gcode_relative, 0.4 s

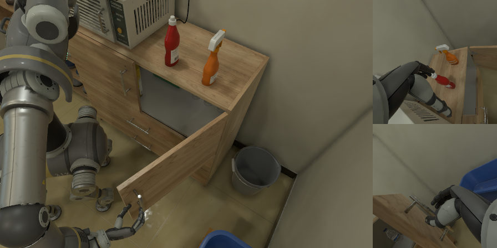R 412 -448 745, 50 87 -8, 87 -50 0, 28, tips 13 19 105, 18 59 105, 4 59 105, -10 60 102, -23 62 91. L 494 108 1180, 0 0 -100, -100 0 0, 81, tips 13 10 103, 18 -89 104, 3 -90 105, -11 -90 102, -24 -88 86. Camera 489 -702 1581, 16 56 -81, 98 -20 6

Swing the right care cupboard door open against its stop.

T1 G91 G1 X-65.2 Y26.0 Z5.8 A-1.6 B1.0 C-10.7 S27.6
